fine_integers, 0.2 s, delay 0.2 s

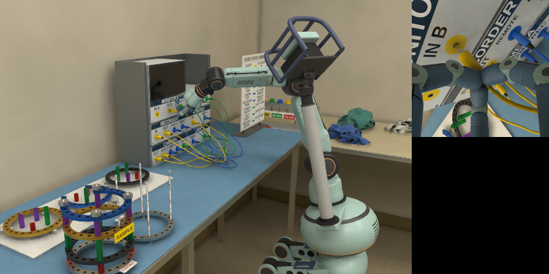R 581 233 232, 76 -2 -65, -65 0 -76, 1, tips 0 -6 129, 8 4 132, -9 4 132. Base. Camera -362 1648 606, 47 -84 -28, -87 -49 0
58147,23290,23173,-17003,17207,-8038,110,0,-635,12900,829,416,13227,-922,396,13228,0,0,0

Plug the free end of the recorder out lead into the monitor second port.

59795,23259,23103,-16939,17251,-8065,0,0,-53,12530,-562,-357,12090,465,-273,12095,-10,1,2
